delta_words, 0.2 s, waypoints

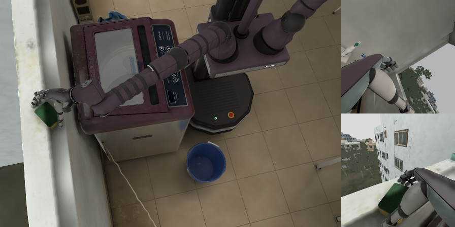R -405 1178 410, -45 79 -42, -80 -15 58, 112, tips 15 -21 138, 21 105 141, 4 106 140, -12 106 136, -28 108 120. L 683 831 512, -97 -10 -23, -23 1 97, 114, tips 15 24 137, 21 -109 141, 4 -109 141, -13 -110 136, -28 -111 118. Camera 2386, 7 94 34, 100 -7 0

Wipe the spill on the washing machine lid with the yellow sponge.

R up 1 tipaway 0 close 2t500504501i500497500m500497500r500497500l500497501 L left 1 near 1 tipaway 0
